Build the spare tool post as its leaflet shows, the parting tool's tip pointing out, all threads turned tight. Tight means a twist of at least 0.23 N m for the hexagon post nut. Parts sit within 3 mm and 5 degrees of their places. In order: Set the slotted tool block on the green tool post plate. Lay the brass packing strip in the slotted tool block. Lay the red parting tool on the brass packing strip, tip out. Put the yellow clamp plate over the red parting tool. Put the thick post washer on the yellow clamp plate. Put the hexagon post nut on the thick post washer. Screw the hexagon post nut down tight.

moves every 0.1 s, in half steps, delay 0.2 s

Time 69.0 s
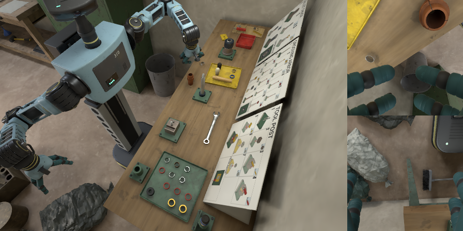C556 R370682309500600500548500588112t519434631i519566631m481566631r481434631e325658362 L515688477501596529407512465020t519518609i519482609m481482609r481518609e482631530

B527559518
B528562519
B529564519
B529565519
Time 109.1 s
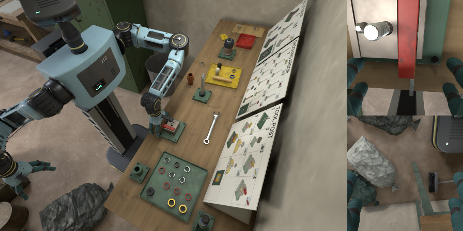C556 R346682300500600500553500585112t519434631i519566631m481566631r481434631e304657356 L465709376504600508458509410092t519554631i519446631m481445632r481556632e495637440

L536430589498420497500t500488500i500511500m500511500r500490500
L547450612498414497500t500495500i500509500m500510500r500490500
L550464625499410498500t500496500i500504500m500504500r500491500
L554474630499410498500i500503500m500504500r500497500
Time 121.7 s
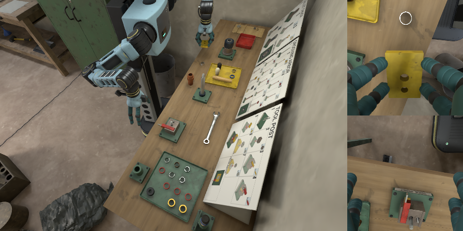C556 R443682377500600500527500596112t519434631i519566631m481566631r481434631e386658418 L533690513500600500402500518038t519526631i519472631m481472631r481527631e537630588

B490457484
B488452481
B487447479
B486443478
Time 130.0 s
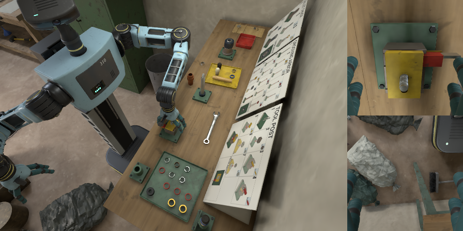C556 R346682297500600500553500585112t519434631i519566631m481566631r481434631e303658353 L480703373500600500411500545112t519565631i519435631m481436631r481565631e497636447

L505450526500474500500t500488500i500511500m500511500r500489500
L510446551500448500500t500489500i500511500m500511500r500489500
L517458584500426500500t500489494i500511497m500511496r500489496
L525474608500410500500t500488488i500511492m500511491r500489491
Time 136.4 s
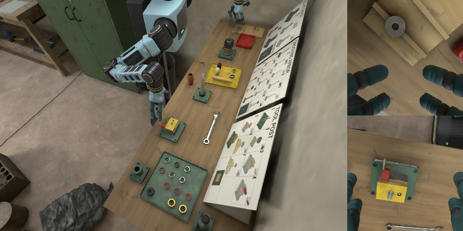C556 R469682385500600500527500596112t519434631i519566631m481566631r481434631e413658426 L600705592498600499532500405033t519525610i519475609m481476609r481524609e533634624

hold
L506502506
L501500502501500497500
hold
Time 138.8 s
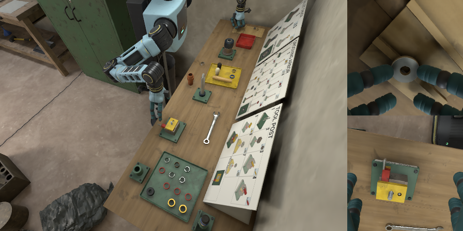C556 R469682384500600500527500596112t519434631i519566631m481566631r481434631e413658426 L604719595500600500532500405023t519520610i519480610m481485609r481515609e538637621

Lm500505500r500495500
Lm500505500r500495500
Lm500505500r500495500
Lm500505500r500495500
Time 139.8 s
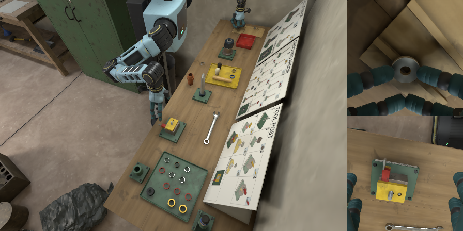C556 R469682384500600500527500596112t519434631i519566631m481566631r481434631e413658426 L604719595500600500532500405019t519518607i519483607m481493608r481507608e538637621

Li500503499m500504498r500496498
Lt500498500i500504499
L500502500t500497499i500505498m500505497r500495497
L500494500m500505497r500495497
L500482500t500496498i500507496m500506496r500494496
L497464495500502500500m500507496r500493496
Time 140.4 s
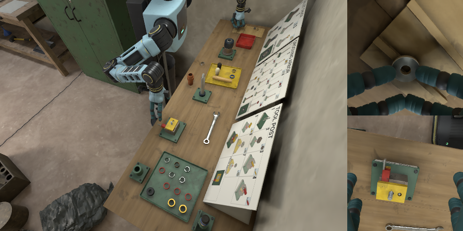C556 R469682384500600500527500596112t519434631i519566631m481566631r481434631e413658426 L604719595500600500532500405018t519517608i519483608m481494608r481506608e537637621

L491446487500508500500t500495498i500507496
L478434467500516500500
L462430439500524500500
L449430414500528500500t500495497i500508496
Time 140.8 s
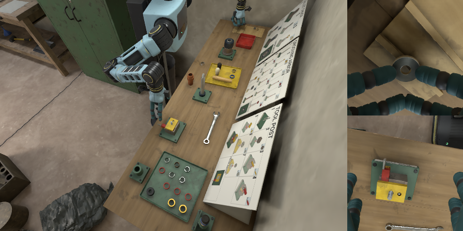C556 R469682385500600500527500596112t519434631i519566631m481566631r481434631e413658426 L603712593500600500528500404017t519517608i519484608m481494608r481506608e535635622

L439430399500532500500
L434430392501534502500
L433432391499534503500
L432432389499534503500
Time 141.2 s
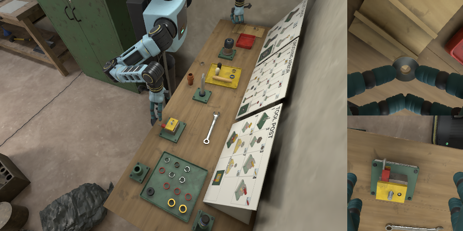C556 R469682385500600500527500596112t519434631i519566631m481566631r481434631e413658426 L594700578501600500512500401017t519517608i519484609m481494608r481506608e533634624

L432432389499534503500
Re500500500 L433434391499534503500e542488480
L436436394498534501500
L442442404498530501500
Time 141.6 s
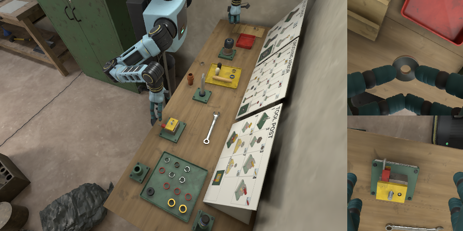C556 R469682384500600500527500596112t519434631i519566631m481566631r481434631e413658426 L585691563501600500495500400017t519517608i519484609m481494608r481506608e537633621

L450450420499526503500
L463464440499520503500
L477478465
hold
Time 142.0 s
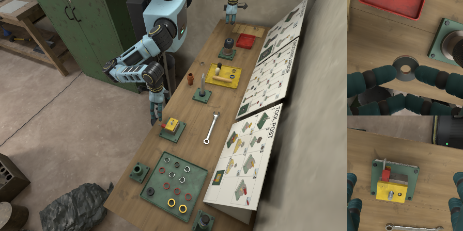C556 R469682384500600500527500596112t519434631i519566631m481566631r481434631e413658426 L575681547501600500478500402017t519517608i519484609m481494608r481506608e545631617

hold
hold
hold
hold
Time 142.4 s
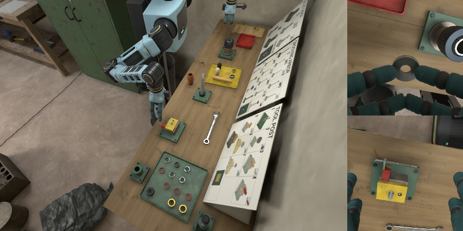C556 R469682384500600500527500596112t519434631i519566631m481566631r481434631e413658426 L574680545500600500476500403017t519517608i519484609m481494608r481506608e546630616

hold
L500500500
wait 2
B499498499
B498493498
B495486496
B492478493
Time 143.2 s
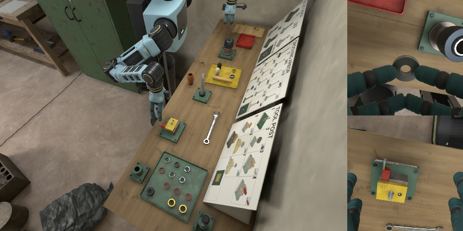C556 R468682384500600500528500596112t519434631i519566631m481566631r481434631e412658425 L574680544499600499475499403017t519517608i519484609m481494608r481506608e546630614

B489470490
B486463488
L495498496 B483457486
B481452484
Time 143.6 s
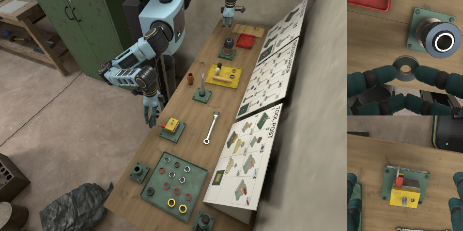C556 R457682373500600500530500595112t519434631i519566631m481566631r481434631e402658416 L567680530499600500473499404016t519517608i519484609m481494608r481506608e541630602

B480447482
B478443481
Lt500495498i500508494m500507495r500493495 B477440480
B476437479
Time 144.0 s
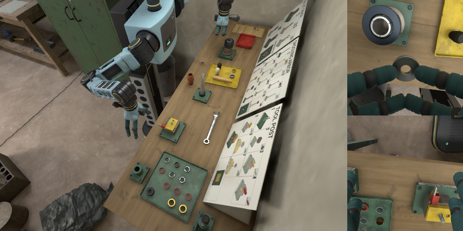C556 R435682355500600500535500594112t519434631i519566631m481566631r481434631e382658401 L553680506499600500468499405016t519517608i519484609m481494608r481506608e531630579

B475435478
L497498499 B474434478
B474434478
B475435479
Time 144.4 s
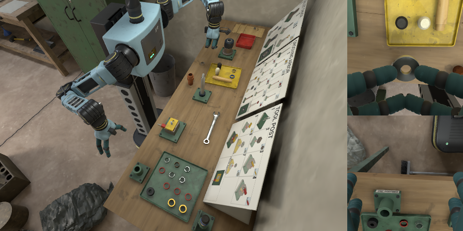C556 R407682334500600500541500591112t519434631i519566631m481566631r481434631e357658383 L534680476499600500461500408016t519517609i519485608m481494608r481506608e517630551

B476437479
B477440480
B478443481
B480448483
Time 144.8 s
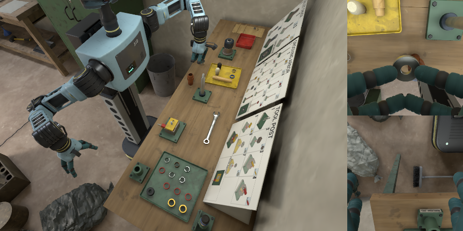C556 R377682315500600500547500588112t519434631i519566631m481566631r481434631e331658367 L513680449500600500456500410016t519517609i519485608m481494608r481506608e502630525

B482453485
B484459486
B487465488
Lt500496498i500505498m500505497r500495497 B490472491
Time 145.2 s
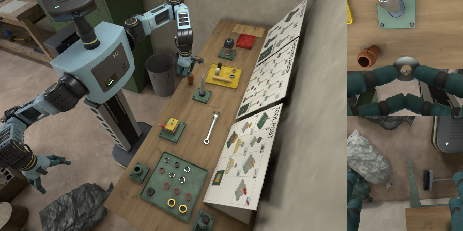C556 R354683302500600500551500586112t519434631i519566631m481566631r481434631e311658357 L496680429500600500451500413016t519517609i519485608m481494608r481506608e489630506

Lt500498498i500503498m500503498r500497498 B492479494
B495487496
Li500503498 B498494498
Lm500504498r500496498
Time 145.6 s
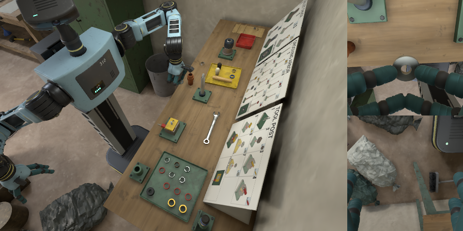C556 R344683296500600500553500585112t519434631i519566631m481566631r481434631e302658352 L489680421500600500450500414016t519517609i519484608m481494609r481506609e483630497

hold
hold
hold
hold
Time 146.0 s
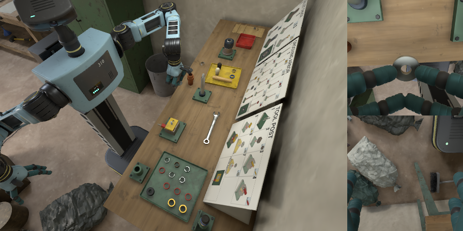C556 R344682296500600500553500585112t519434631i519566631m481566631r481434631e301658352 L489680421499600500449499414017t519517609i519484608m481494609r481506609e483630497

L490506480
L485516459
L477528432
L469534413
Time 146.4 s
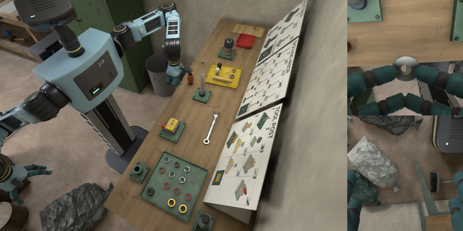C556 R343682296500600500553500585112t519434631i519566631m481566631r481434631e301658352 L488681418500600500449500414017t519517609i519484608m481494609r481506609e484630494

L463538400t500497499i500504498m500505497r500495497
L460540395t500496498i500505497m500506496r500494496
L459542390i500506497
L459542390t500495497i500507496m500507495r500493495e529514376
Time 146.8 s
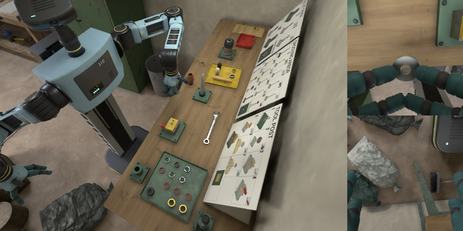C556 R344682296500600500553500585112t519434631i519566631m481566631r481434631e301658352 L483687403499600501449500414017t519517609i519484608m481494609r481506609e492632479

L461540396499498498500i500508495m500508494r500492494e520514384
L462538405t500494497e511510392
L468532418e504514411
L473526434e498512425
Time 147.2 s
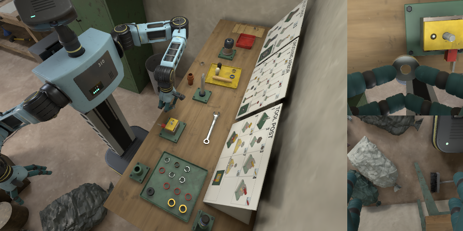C556 R344682296500600500553500585112t519434631i519566631m481566631r481434631e301658352 L477693388500600501450501413017t519517609i519484608m481495609r481505609e496635459

L482516457
hold
hold
hold
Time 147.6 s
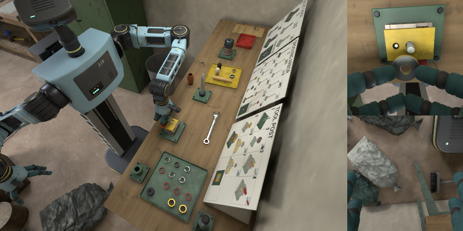C556 R344682296500600500553500585112t519434631i519566631m481566631r481434631e301658352 L473697377500600501450501413017t519517609i519484609m481495609r481505609e496636449

hold
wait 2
L501498504
hold
hold
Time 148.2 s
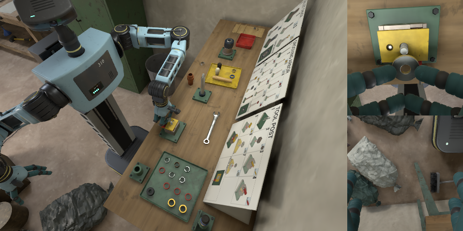C556 R344682296500600500553500585112t519434631i519566631m481566631r481434631e301658352 L473697377500600500450500413017t519517609i519484609m481495609r481505609e496636449

hold
hold
L506500498
L512502497
L516506495
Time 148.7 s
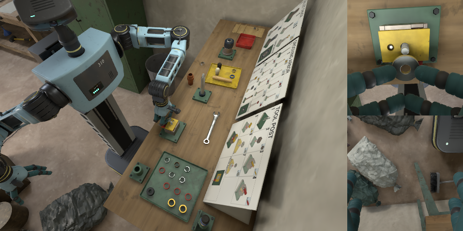C556 R344682296500600500553500585112t519434631i519566631m481566631r481434631e301658352 L474697377500600500450500413017t519517609i519484609m481495609r481505609e496636449

L514508496
L511510498
L506510501
L503510501
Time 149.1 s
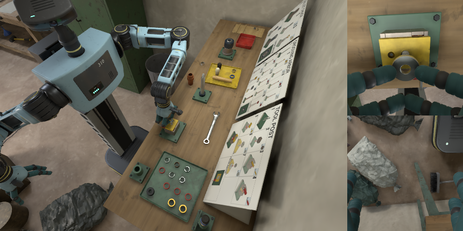C556 R344682296500600500553500585112t519434631i519566631m481566631r481434631e301658352 L476698376500600501450500413017t519517609i519484609m481495609r481505609e496637449

L501510502
L499510503
L499510503
L499512503
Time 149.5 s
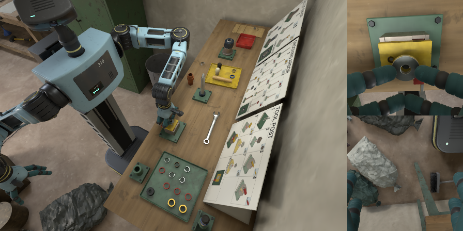C556 R344682296500600500553500585112t519434631i519566631m481566631r481434631e301658352 L476700375500600500450500413017t519517609i519484609m481495609r481505609e496637449

L498514504
L498516504
L498516504
L498516504
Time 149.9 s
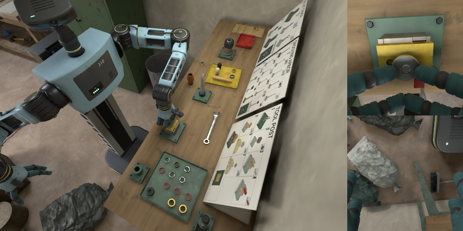C556 R344682296500600500553500585112t519434631i519566631m481566631r481434631e301658352 L476702375500600500450500413017t519517609i519484609m481495609r481505609e496638449

L498512504
L499510503
hold
hold
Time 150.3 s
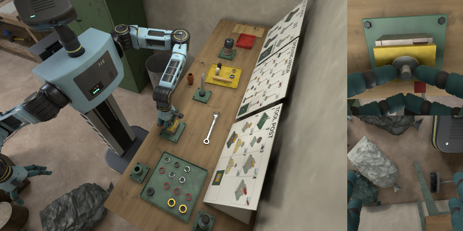C556 R344682296500600500553500585112t519434631i519566631m481566631r481434631e301658352 L476705375500600501450500413017t519517609i519484609m481495609r481505609e496639449

hold
Lt500496498i500506497m500506496r500494496
Lt500499499i500502499m500502499r500498499
Lt500501500i500499500m500499500r500501500
L498496504t500504500i500497500m500497500r500503500
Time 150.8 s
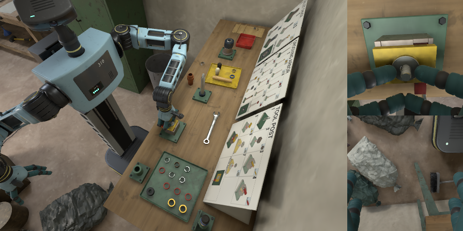C556 R344682296500600500553500585112t519434631i519566631m481566631r481434631e301658352 L476705375500600500450500413017t519517609i519484609m481494609r481506609e496640449

L498480504t500506500i500494500m500495499r500505499
L499460503500496500500t500504500i500496500m500489499r500511499
L502434506500476500500t500502500i500497500m500487500r500513500
L504412509500452500500t500499500i500499500m500490500r500510500
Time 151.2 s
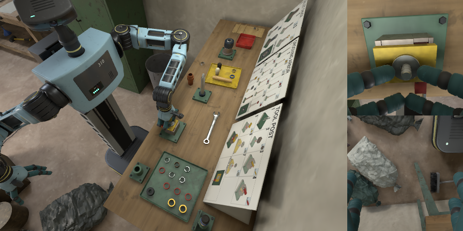C556 R344682296500600500553500585112t519434631i519566631m481566631r481434631e301658352 L476703376500600500451500413027t519522609i519479609m481489609r481511609e496639449

L510394522500428500500
L519386536500414500500
L529388555500406500500
L539400575501404502500
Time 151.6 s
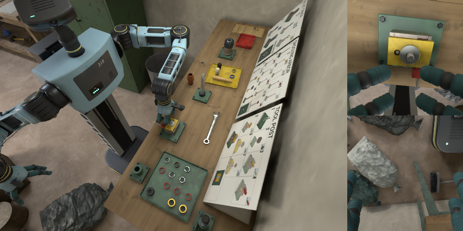C556 R344682296500600500553500585112t519434631i519566631m481566631r481434631e301658352 L478687378500600500482500402027t519521609i519478609m481479609r481521609e496633452

L549420593501402502500
L556440604501402502500
L562462613503402501500e475486612
L563478619503404501500e466492613
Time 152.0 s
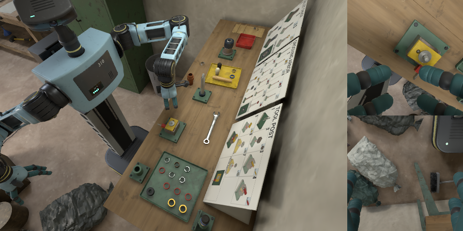C556 R344682296500600500553500585112t519434631i519566631m481566631r481434631e301658352 L484674389500600499529499404026t519521609i519478609m481479609r481521609e495628467

L564490620503404501500
L565496622503402501500
L565500622503402501500
L564504620503402501500
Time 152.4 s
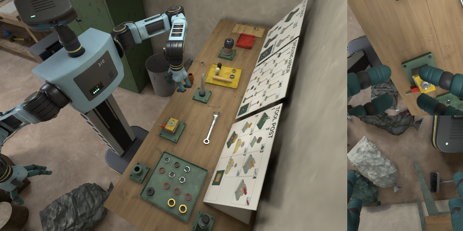C556 R344682296500600500553500585112t519434631i519566631m481566631r481434631e301658352 L496670410500600499579500438026t519521609i519478609m481479609r481521609e489627485

L564510620503402501500
L563518619502404499500
L561532611502406499500
L553546599502412499500
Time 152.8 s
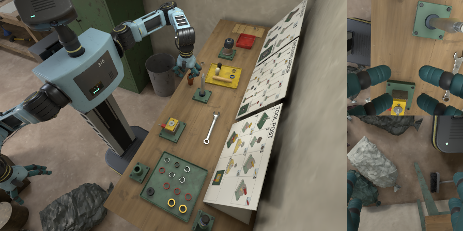C556 R344682296500600500553500585112t519434631i519566631m481566631r481434631e301658352 L506672428499600499599501488026t519521609i519478609m481479609r481521609e480629499

L538556573502424499500
L525560548503438501500
L512544526502460499500
L505524511502478499500
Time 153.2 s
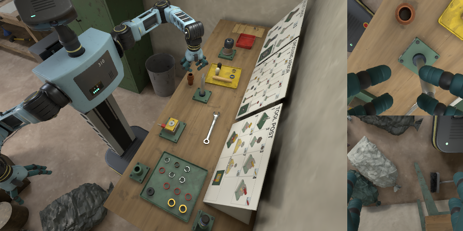C556 R344682296500600500553500585112t519434631i519566631m481566631r481434631e301658352 L514680442499600499595501532026t519521609i519478609m481479609r481521609e474631506

hold
hold
hold
hold
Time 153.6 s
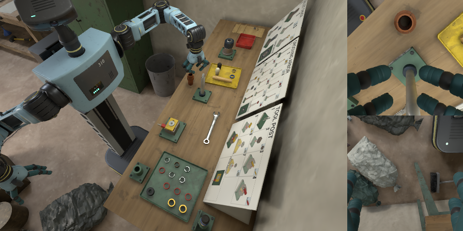C556 R344682296500600500553500585112t519434631i519566631m481566631r481434631e301658352 L514683443500600500591500541026t519521609i519478609m481479609r481521609e473632507

hold
hold
L499500498
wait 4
B502504501
B505510503
B508517506
